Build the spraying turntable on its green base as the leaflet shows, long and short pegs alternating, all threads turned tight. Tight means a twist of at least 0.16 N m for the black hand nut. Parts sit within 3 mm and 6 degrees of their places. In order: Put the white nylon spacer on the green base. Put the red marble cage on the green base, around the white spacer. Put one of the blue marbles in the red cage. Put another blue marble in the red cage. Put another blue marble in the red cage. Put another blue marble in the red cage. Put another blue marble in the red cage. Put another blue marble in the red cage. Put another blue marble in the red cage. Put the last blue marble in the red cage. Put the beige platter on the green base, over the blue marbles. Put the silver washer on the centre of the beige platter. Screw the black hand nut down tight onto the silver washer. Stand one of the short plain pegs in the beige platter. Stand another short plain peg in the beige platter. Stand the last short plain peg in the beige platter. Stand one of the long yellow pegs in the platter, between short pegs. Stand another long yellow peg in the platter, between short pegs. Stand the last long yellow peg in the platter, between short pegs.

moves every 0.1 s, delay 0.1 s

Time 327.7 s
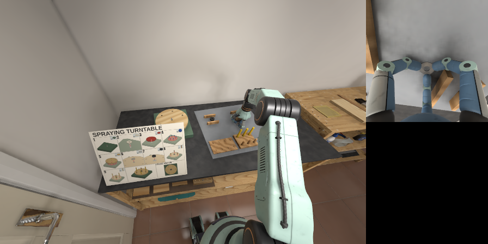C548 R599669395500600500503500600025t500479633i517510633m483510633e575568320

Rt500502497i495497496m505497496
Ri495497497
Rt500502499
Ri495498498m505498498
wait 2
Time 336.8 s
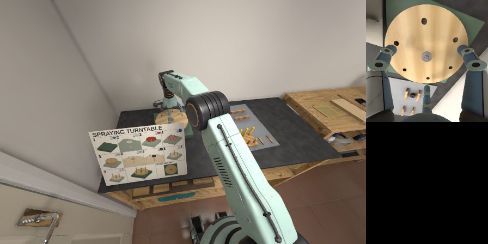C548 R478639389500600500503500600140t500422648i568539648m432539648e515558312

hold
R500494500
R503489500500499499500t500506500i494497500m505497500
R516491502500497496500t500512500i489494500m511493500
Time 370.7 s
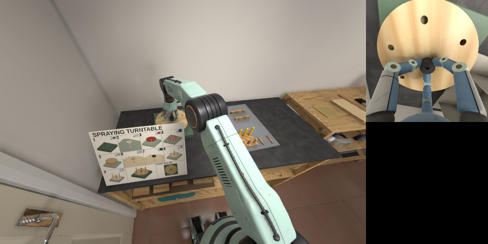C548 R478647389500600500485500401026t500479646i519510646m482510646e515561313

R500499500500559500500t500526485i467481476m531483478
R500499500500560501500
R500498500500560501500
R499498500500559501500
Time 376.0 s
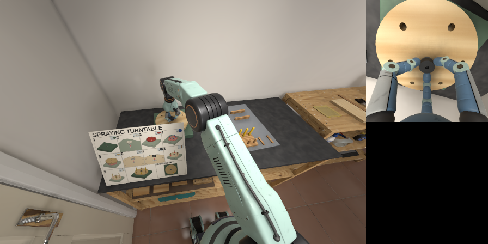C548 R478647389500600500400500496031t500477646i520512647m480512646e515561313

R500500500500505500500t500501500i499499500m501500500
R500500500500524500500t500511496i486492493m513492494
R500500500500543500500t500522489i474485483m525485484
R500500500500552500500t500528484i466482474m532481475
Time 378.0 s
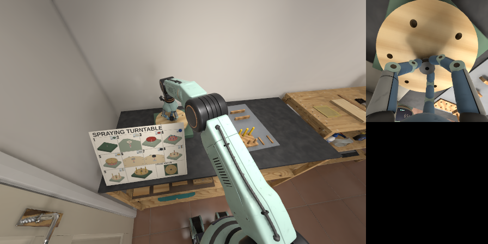C548 R478647389500600500597500522025t500480645i520501645m488518645e515561314

Ri462498477m521467477
hold
Ri462499477m521466476
Rt501525486i462500478m520465477
Rt501525486i461501477m520464476
R501497500t501525486i461502478m519463476
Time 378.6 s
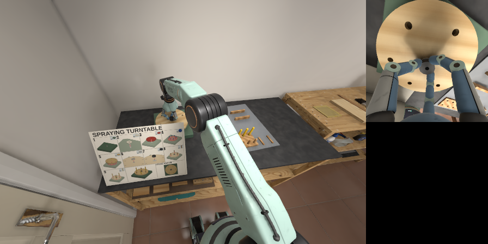C548 R478647389500600500599500516025t500480645i520502645m487517645e515561313

hold
Rt501525486i461504478m519462476
hold
Rt501525486i460505478m518461475
Rt501525486i460506478m518460474
Rt501513494i477502491m513477489
Rt500501500i500499500m501500500
Rt500498500i502501500m498501500
Rt500496500i503503500m496502500
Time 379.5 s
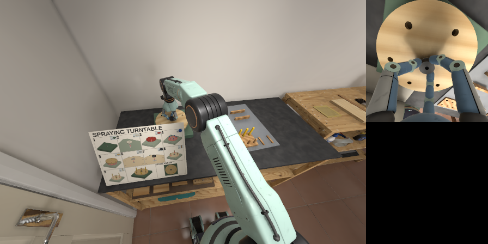C548 R478647389500600500599500516028t500478646i521502646m487518646e515561313

Rt500494500i505507500m492500500
Rt500493500i506508500m491498500
R500500500t500496501i502509501m493497501
hold
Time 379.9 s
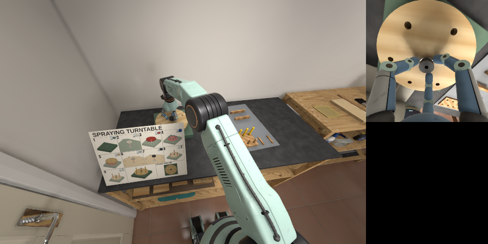C548 R478646389500600500599500515040t500471646i526509646m478517646e515561313

Rm498498501
hold
Ri499501500
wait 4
R500501500
R500502500
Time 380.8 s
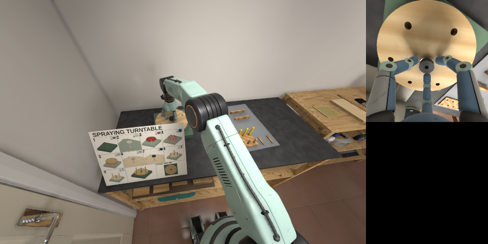C548 R478646389500600500599500514042t500471647i525515647m475515647e515561313

hold
hold
hold
R500493500
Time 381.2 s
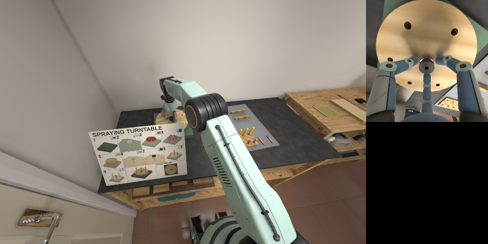C548 R478647389500600500599500514042t500471647i525515647m475515647e515561314

R501487499500499500500t500506500i495497500m505497500
R510486496500496500500t500504499i497498499m503498499
R520488492500491500500t500512496i485492494m515491494
R530492489500486500500t500505500i496498500m504497500
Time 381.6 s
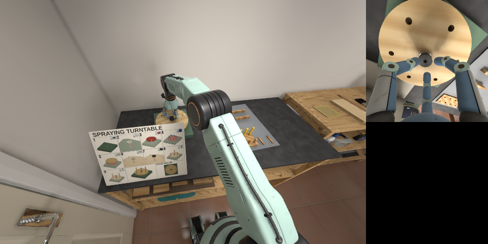C548 R481642388500600500598500519034t500475646i522512646m479513646e517557312

R537497486500483500500t500502501
R541500485500482500500t500500502i501500503m499500503
R541500485499482499500t500504499i495497498m505497498
R540500485499482499500t500515493i481489489m520489489
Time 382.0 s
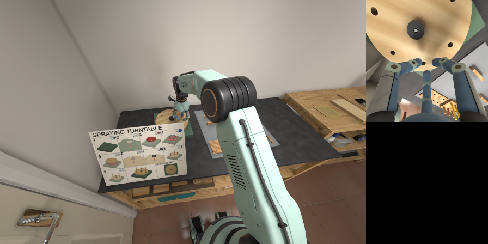C548 R497641382500600501590500543024t500480646i517510646m483509647e525544307

R541500485500482500500t500504498i494497497m506497497
R541500485500482500500t500509496i489493494m512493494
R540500485499482499500t500493505i509505506m491506506
R540500485499482499500t500493504m491506505
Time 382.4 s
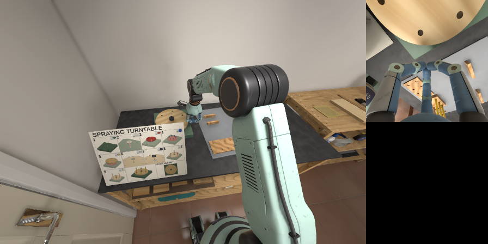C548 R515641376499600501575500566000t500490642i507503641m494503641e534535303

R541500486500482499500
R541500485500482499500
R541500485499481499500
R541500485499481499500
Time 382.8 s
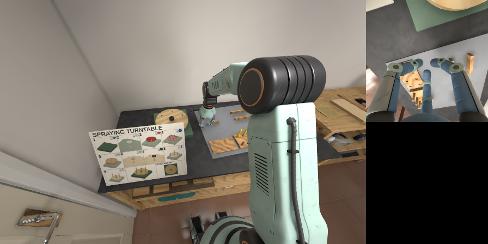C548 R533641369500600500554500584020t500482647i515508646m485509646e541529298

R540500486500482499500i500501500
R540500485500482500500
R540500485499482500500
R540500485499482499500
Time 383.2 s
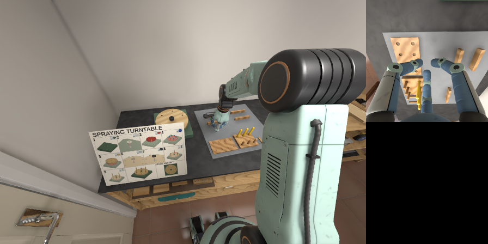C548 R551641363499600500529500596020t500482647i515509647m485509646e549525294

R541500485500482499500
R541500485500482499500
R540500485499482499500
R541500486499482499500
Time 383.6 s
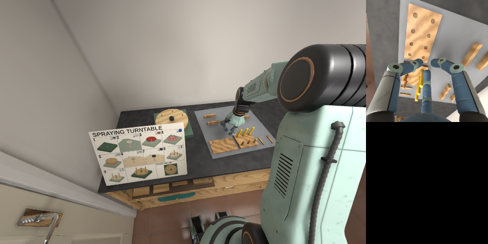C548 R569641357499600500501500600020t500482647i515509647m485509646e555522290

R540500486500482499500
R537500487500483499500
R533501488500485499500
R522503491499490499500
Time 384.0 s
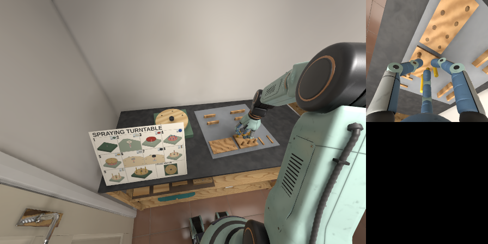C548 R586641351500600500475499597020t500482647i515509647m485509646e562521288

R511505495499495500500
R504504499500498500500
R501502500
hold
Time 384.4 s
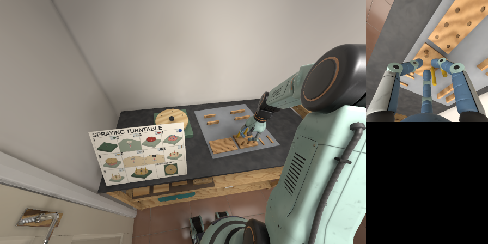C548 R590643349499600500468500595020t500482647i515509647m485509646e565522288

hold
hold
R500504500
R500509500
R500517499
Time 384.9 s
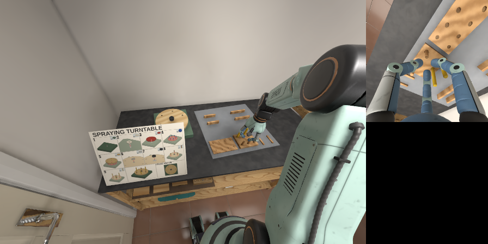C548 R590644349500600500468500595020t500482647i515509647m485509646e565522289

R500523499500500499500
R500522499
R500517499
R500513500
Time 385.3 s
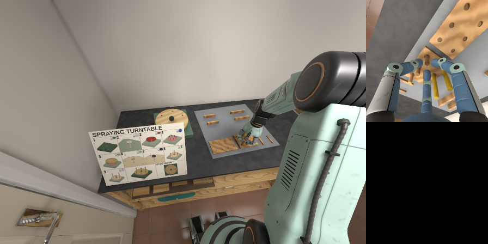C548 R590653348501600500468500595020t500482647i515509647m485509646e566526293

R500510500
R500505500
R500501500
hold
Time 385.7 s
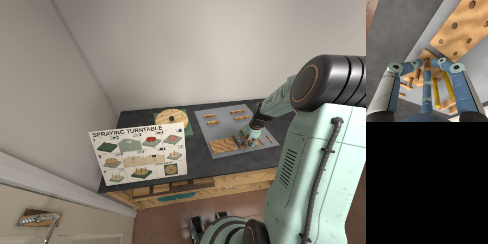C548 R590656348501600500468500595020t500482647i515509647m485509646e567528295

Rt500505500i496497500m504498500
hold
Rt500505500i496497500m504498500
Rt500505500i495498500m504497500
Rt500505500i495498500m504497500
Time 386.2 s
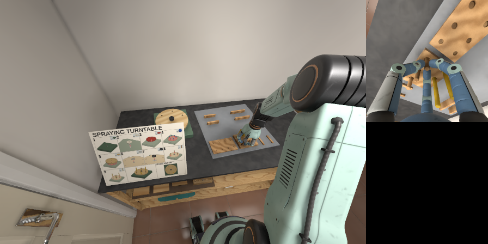C548 R590656348501600500468500595011t500487647i512506647m488507647e567528295

Rt500501499i498499499m501499499
Rt500506496i491494494m509495494
Rt500512493i484490489m516491489
Rt500516491i480489486m520489486
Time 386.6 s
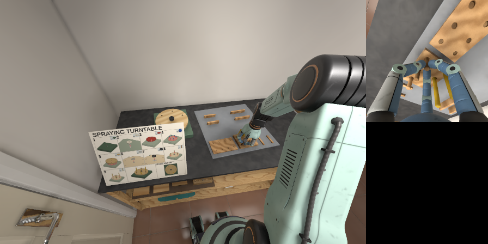C548 R590656348501600500468500595008t500488646i510506646m489506646e567528295

Rm519490488
hold
Rt500514492i481489487
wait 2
R500494500
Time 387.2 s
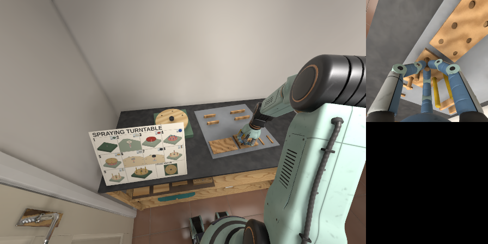C548 R590656348501600500468500595006t500489646i510505646m490506646e567528295

R500486500
R499474501
R495464502
R486461508
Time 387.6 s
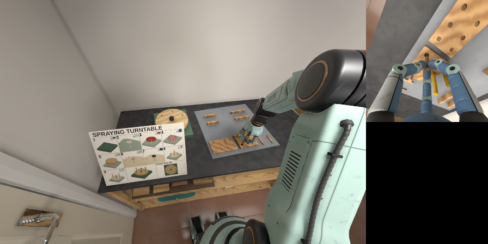C548 R590648349501600500468500595006t500489646i510505646m490506646e566525291

R476462515
R466475522
R459486526
R457496527
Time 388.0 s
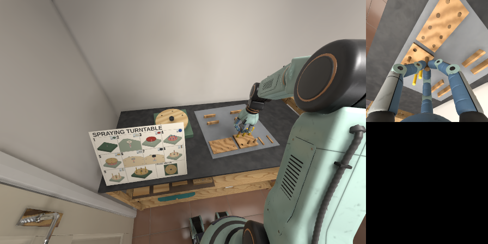C548 R578634356501600500468500595006t500489646i510505646m490506646e560520287

R455499528
R454500525500500501500
R452500522
R452501519
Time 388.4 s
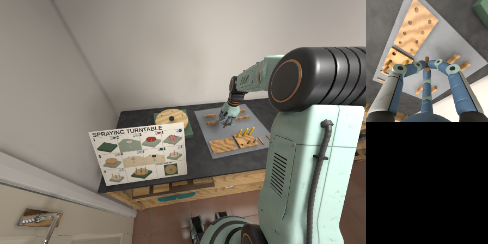C548 R558633367501600500468501595006t500489646i510505646m490506646e553524292

R450501517
R451501514
R449500512
R449500510
